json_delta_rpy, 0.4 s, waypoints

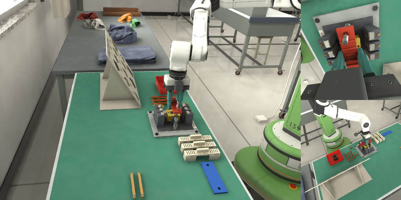R 834 -111 100, 1 0 -100, 93 -36 1, 32. Base. Camera 1410 636 639, -46 -74 -49, -86 50 4

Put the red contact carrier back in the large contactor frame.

{"arm": {"position": {"x": 0.5, "y": -0.2, "z": -9.4}, "rotation": {"roll": 0.0, "pitch": -0.1, "yaw": 0.0}, "grip": 0.00}, "base": {"forward": -0.1, "left": 0.1, "turn_left": 0.0}}
